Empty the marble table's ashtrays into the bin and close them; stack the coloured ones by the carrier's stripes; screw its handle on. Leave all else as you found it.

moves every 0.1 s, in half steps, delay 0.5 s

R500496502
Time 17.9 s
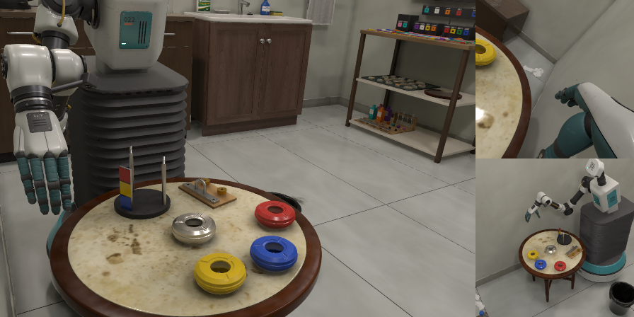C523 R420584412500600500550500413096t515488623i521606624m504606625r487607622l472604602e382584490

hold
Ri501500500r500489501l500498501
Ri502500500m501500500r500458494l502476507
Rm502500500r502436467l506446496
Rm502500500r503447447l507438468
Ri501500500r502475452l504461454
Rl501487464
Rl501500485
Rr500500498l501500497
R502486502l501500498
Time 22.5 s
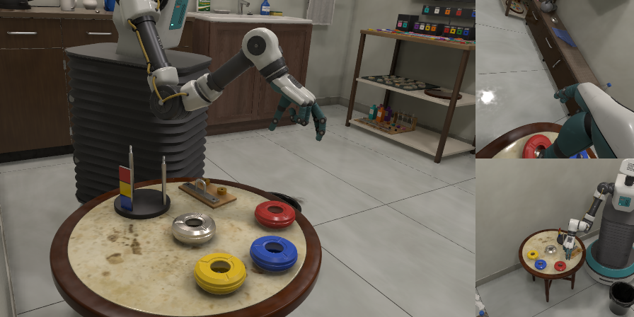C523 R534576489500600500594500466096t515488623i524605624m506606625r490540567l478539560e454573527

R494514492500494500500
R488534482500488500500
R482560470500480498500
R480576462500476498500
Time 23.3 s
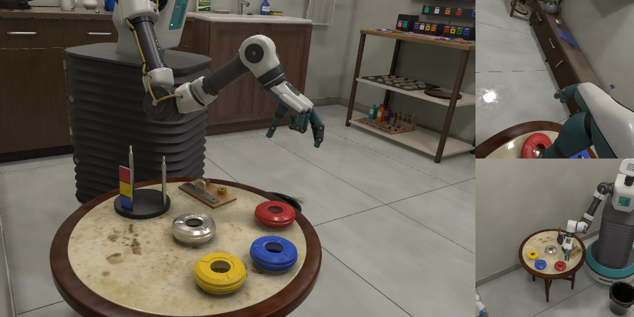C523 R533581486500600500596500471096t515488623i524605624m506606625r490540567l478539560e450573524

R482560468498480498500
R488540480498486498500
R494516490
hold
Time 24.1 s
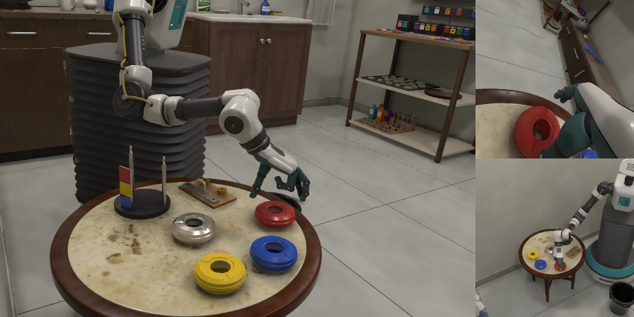C523 R525612471503600500600497504096t515488623i524605624m506606625r490540567l478539560e434571512

R498494504
R498492506
R498494504
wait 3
R498510500
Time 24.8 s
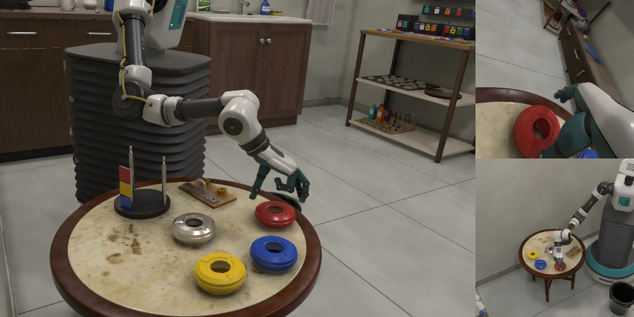C523 R525612471503600500600497504096t515488623i524605624m506606625r490540567l478539560e433570512

R498526500
R498534500
R498528500500500500500
R498524502
R500520504
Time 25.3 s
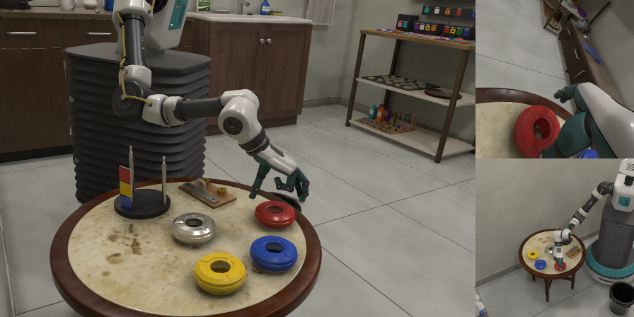C523 R525612471503600500600497504096t515488623i524605624m506606625r490540567l478539560e433570512

R500510502
hold
hold
hold
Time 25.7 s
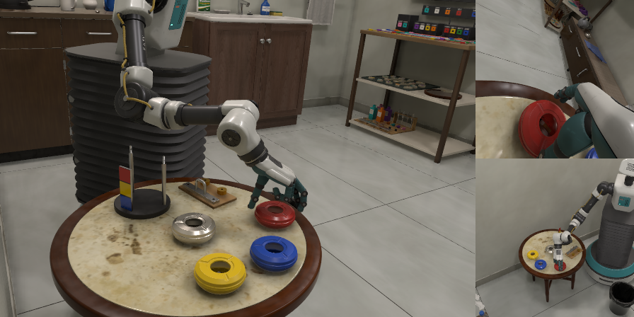C523 R525619471503600500600497504096t515488623i524605624m506606625r490540567l478539560e434571513

hold
Rt500505501i500493501m500494500
Rt500512501i500486501m500488500
Rt500508501i500491501m500488500
Rt500505501i500499500m501500500l501500499
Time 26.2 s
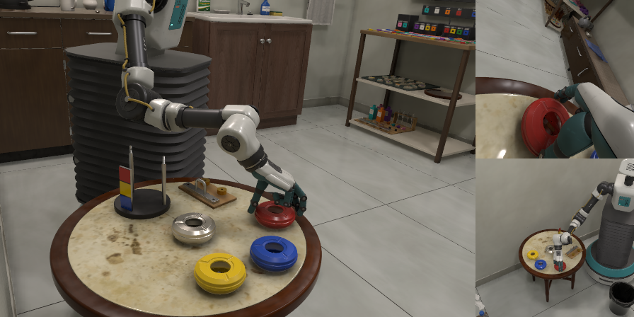C523 R525621471503600500600497504096t515488623i524605624m506606625r490540567l478539560e435572514

Rt500515504i499496502m500499501r500501498l501500498
Rt500524504i499491503m500494501r500500497l501500497
Rt501525503i499488502m500490500
Rt501523502i499487502m500489500r500500497l501500497
R498494502t501522502r500500497
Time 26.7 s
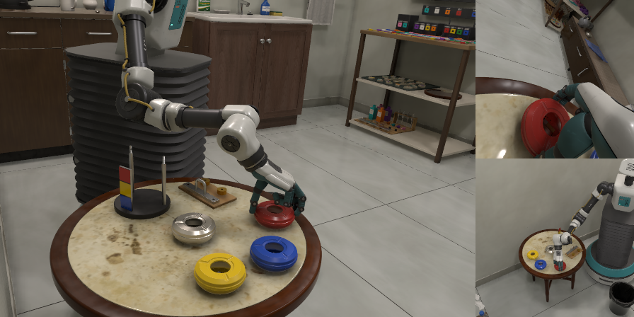C523 R525621471503600500600497504092t515491623i524599625m506599625r490540567l478539560e435572514

R496474500i499487502l501500497
R488454492r500500497
R460452470
R428466448r500501497l500500498
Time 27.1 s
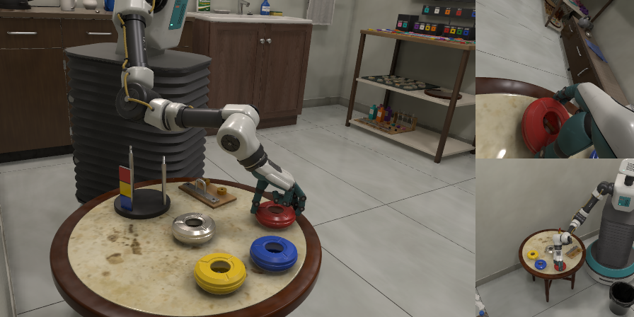C523 R525621471503600500600497504091t515495625i524600626m506601626r490540564l479539558e435572514

R410482432
R406490428
R406496426r500501498l500501499
R406496428
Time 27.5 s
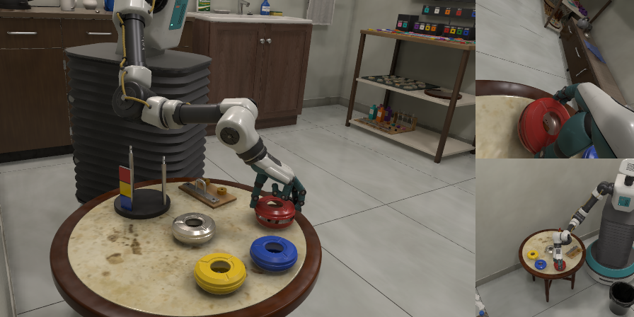C523 R523615469503600500600497504090t515495625i524600625m506600625r490540560l479539555e433571512

R406496428
R406494428i498487502r499501499l500501499
R406494428
R406496430
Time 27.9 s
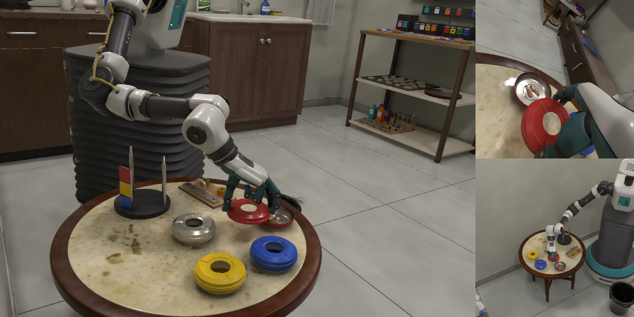C523 R505613455503600500600497504090t515495625i524600625m506600625r490540558l479539553e417561500

R416504438r500502499l500501499
R426514446
R450526464
R470534480
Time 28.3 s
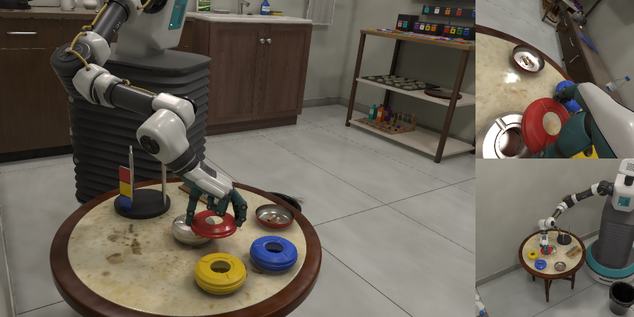C523 R485613439503600500600497504090t515495625i524600625m506600625r490541557l478541552e405546491

R486534494
R494528500
R496522502
R498520504
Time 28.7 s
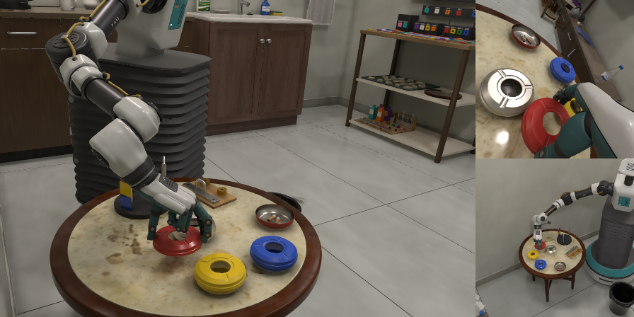C523 R469615426503600500600497504090t515495625i524600625m506600625r490543556l478542551e404540488

R500510504
hold
hold
R498496504
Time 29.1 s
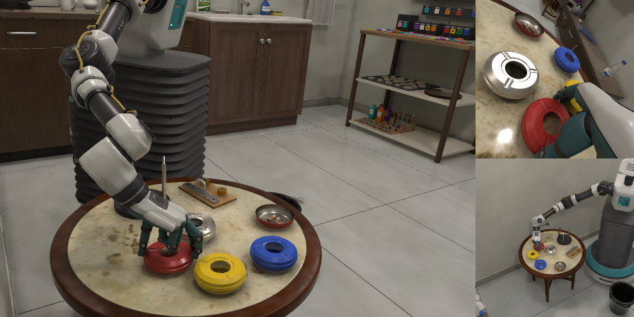C523 R466623424503600500600497504090t515495625i524600625m506600625r490543556l478542551e411545489

hold
Rt500511502i499493502m500495501
Rt500501500i500499500m500499500
Rt500498500i500502500m500502500
Rt500496499i500504499m500504500
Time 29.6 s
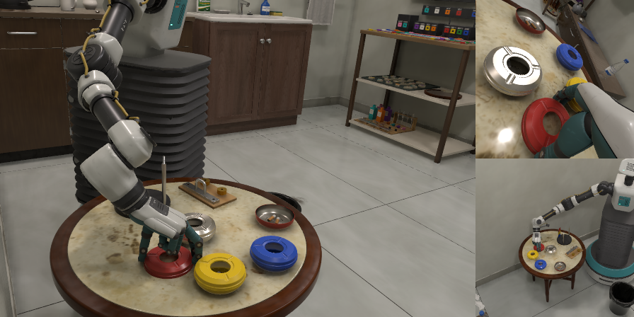C523 R466625424503600500600497504091t515494625i523600626m506601626r490543556l478542551e415547489

Rm500505500
Ri500503499
Rt500498500r500499502l500499501
Rr500498506l501498505
Rt500499500i500501500m501500500r500498504l500498504
Rt500499500r500498507l501499506
hold
Rr500499505l501500504
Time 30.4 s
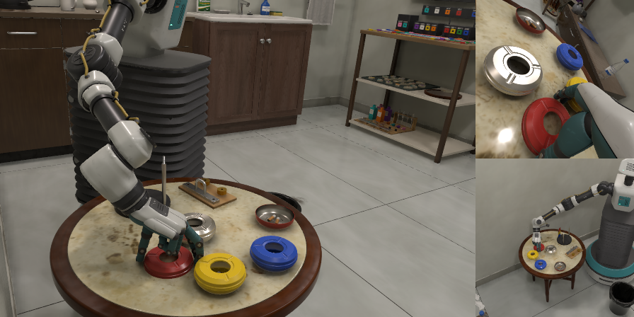C523 R466626424503600500600497504096t515490624i524604625m506606626r490543556l478542551e415547489

Rr500500502
hold
R498492504r500500501
hold
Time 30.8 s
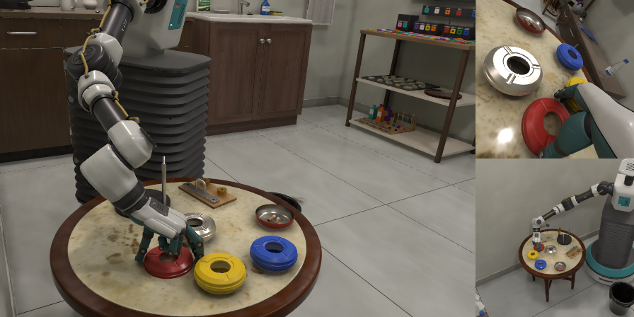C523 R466626424503600500600497504096t515489623i524606624m506606626r490541561l478540555e415547489

R498478504
R500456506
R516442518
R544444540500496500500
R570458560500494500500
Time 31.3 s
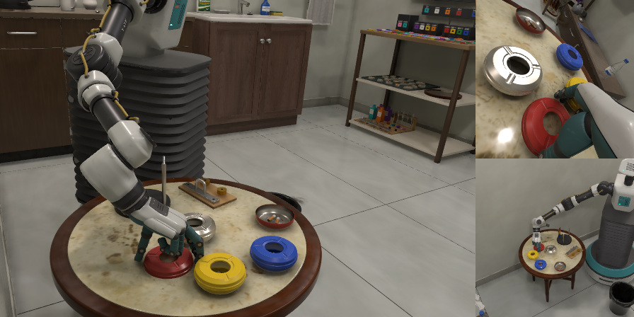C523 R466626424503600500600497504096t515488623i524606624m507606626r490540566l479539559e415547489

R584476572500494500500
R590490578500494500500
R592494576500494500500
R592494574500494500500
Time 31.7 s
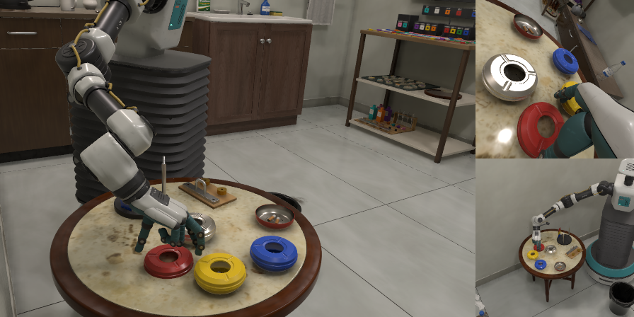C523 R467619425502600500600498504096t515488623i524606624m507606626r490540566l479539559e408543488

R592494576500494500500
R592494578500494500500
R592494578500494500500
R590494574500494500500
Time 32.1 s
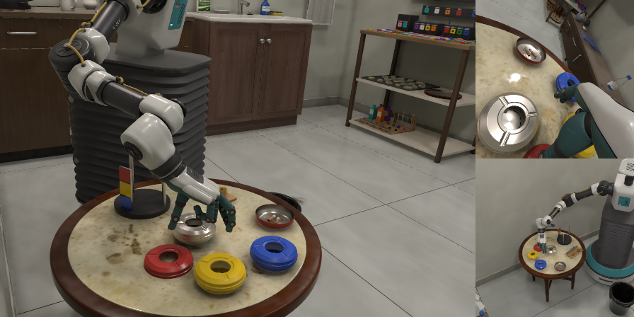C523 R484614439502600500600498509096t515488623i524606624m507606626r490540566l479539559e405545490

R590494574500494500500
R576500562
R548512542498498500500
R522514522
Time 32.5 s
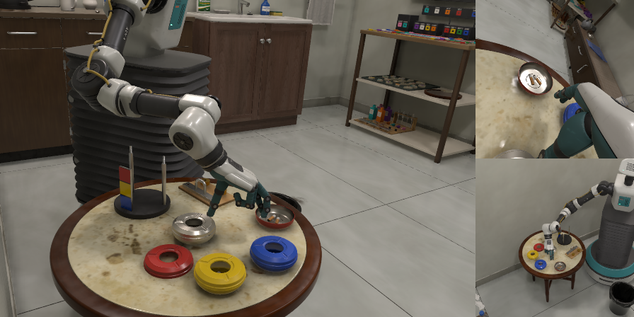C523 R501613452502600500599498512096t515488623i524606624m507606626r490540566l479539559e416558498

R508506510500498498500
R502498502
hold
hold
